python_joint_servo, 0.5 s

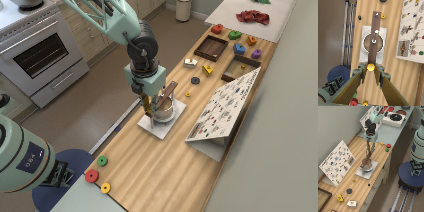R joints -17 33 111 1 35 138, 704 202 1010, 0 0 -100, 85 -53 -1, 27. Torso joints 161. Base. Camera 788 -196 1626, -6 55 -83, 100 6 -3
arm.servo_j([-0.288, 0.583, 1.942, 0.010, 0.618, 2.407])
arm.gripper.move(0.027)
torso.move(0.161)
base.move(0.000, 0.000, 0.000)

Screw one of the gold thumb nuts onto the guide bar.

arm.servo_j([-0.292, 0.584, 1.943, -0.005, 0.617, 2.753])
arm.gripper.move(0.037)
